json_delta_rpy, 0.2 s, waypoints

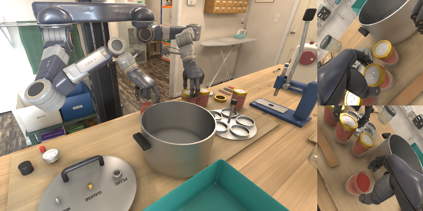R 419 27 111, 0 0 -100, 85 52 0, 68, tips 15 5 125, 24 88 126, 6 88 125, -10 40 65, -22 39 60. L 464 224 118, 0 1 -100, -97 25 1, 57, tips 15 -10 125, 24 -82 125, 7 -82 125, -10 -41 59, -21 -40 54. Base. Camera 966 -279 450, -72 48 -50, 55 83 0

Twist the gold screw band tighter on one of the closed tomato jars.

{"right": {"position": {"x": 2.5, "y": 1.8, "z": 38.4}, "rotation": {"roll": 13.7, "pitch": 3.0, "yaw": -1.6}, "grip": 0.83, "thumb": {"thumb_x": 0.0, "thumb_y": -5.3, "thumb_z": 0.0}, "index": {"index_x": 0.0, "index_y": 5.3, "index_z": 0.0}, "middle": {"middle_x": 0.0, "middle_y": 5.3, "middle_z": 0.0}, "ring": {"ring_x": 0.0, "ring_y": 0.0, "ring_z": -0.3}, "little": {"little_x": 0.1, "little_y": 0.0, "little_z": 0.1}}, "left": {"position": {"x": -6.8, "y": -22.5, "z": 92.0}, "rotation": {"roll": -0.1, "pitch": 0.0, "yaw": -14.3}, "grip": 0.45, "thumb": {"thumb_x": 2.1, "thumb_y": -30.7, "thumb_z": -5.1}, "index": {"index_x": -1.5, "index_y": 14.4, "index_z": -1.9}, "middle": {"middle_x": -0.3, "middle_y": 14.6, "middle_z": -3.0}, "ring": {"ring_x": 0.0, "ring_y": -1.1, "ring_z": -2.4}, "little": {"little_x": 0.2, "little_y": -0.2, "little_z": -1.6}}, "base": {"forward": -0.5, "left": -0.1, "turn_left": 0.0}}
